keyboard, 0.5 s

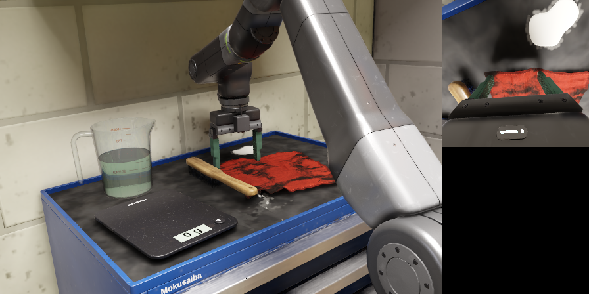R 20 329 1002, 0 100 0, 92 0 39, 96. Camera 343, -2 28 96, 100 6 0

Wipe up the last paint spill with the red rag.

> a54 w21 e18
